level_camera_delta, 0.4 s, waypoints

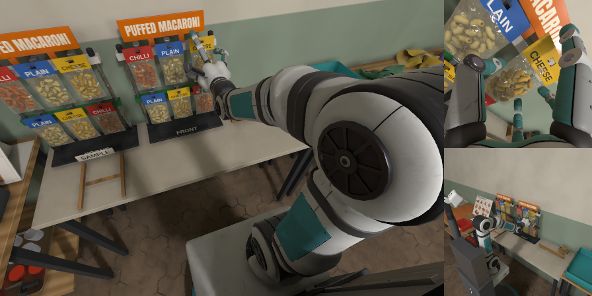R -57 362 648, -33 6 94, 94 0 33, 82, tips 0 -49 147, 98 -32 140, 29 40 146, -29 40 147, -97 -32 141. Base. Camera 680, 0 79 61, 100 0 0

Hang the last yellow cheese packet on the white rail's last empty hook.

R498500504499500500486t500503500i500500500m500497500r500497500l500500500 B500501500
